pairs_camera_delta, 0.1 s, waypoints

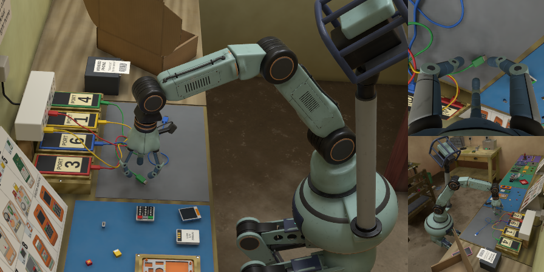R -176 91 1805, -15 78 61, 9 63 -77, 50, tips 0 -33 147, 28 16 147, -29 16 147. Base. Camera 1227, 9 -79 -61

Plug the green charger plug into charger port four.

position x=-4 y=-3 z=+2 rotation rx=+0.2 ry=+2.7 rz=+2.9 grip=-1 thumb thumb_x=+0 thumb_y=+0 thumb_z=+0 index index_x=+0 index_y=+0 index_z=+0 middle middle_x=+0 middle_y=+0 middle_z=+0 | base forward=+0 left=+0 turn_left=+0.0
